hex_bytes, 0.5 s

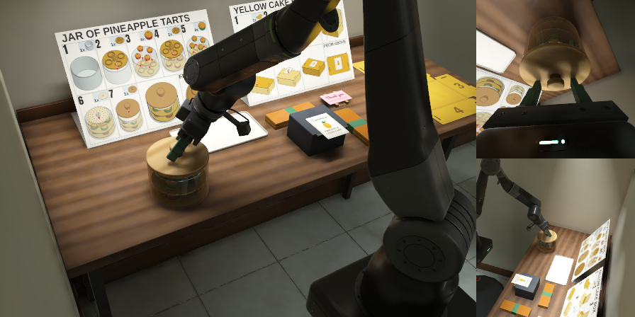R -109 607 791, -51 85 10, -19 0 -98, 59. Base. Camera 739, 3 63 78, 100 -4 0

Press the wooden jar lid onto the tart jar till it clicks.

76C7F76B480080080074D800800800
